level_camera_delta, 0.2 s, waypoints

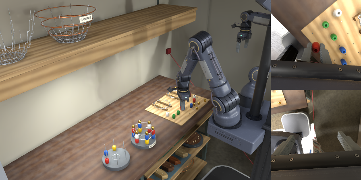R 722 615 1657, 0 100 0, 73 0 69, 110. L 264 882 1338, 1 100 0, -12 0 99, 19. Base. Camera 993, -2 48 87, 100 4 0

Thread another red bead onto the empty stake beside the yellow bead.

R500500500500500500500 L455484463500500500491
